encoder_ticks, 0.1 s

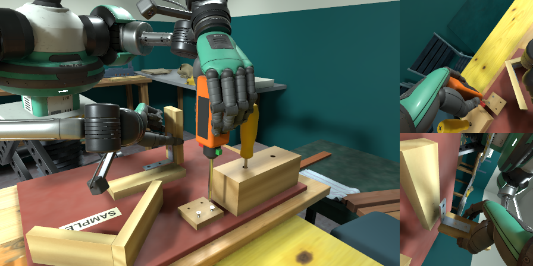R joints 69 40 -69 88 -41 69 20, 484 19 106, 27 89 -38, -95 30 3, 43, tips 14 18 124, 24 76 125, 6 77 125, -10 43 56, -22 42 51. L joints 97 11 -72 64 71 -69 12, 646 -59 193, -2 2 -100, -76 64 2, 32, tips 30 -27 123, 18 -77 125, 4 -71 125, -12 -66 121, -28 -71 109. Torso joints 194. Base. Camera 862 -392 312, -55 76 -33, 81 59 0
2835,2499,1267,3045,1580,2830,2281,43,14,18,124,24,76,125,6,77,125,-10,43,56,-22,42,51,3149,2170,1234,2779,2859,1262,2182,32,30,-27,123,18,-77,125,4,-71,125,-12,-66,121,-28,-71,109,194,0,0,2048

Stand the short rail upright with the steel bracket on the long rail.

2834,2497,1266,3043,1579,2830,2279,28,20,62,107,22,52,119,6,55,118,-10,43,56,-21,41,51,3150,2170,1234,2780,2859,1261,2182,17,25,-66,104,19,-53,119,4,-58,120,-12,-66,120,-28,-71,109,194,0,0,2048
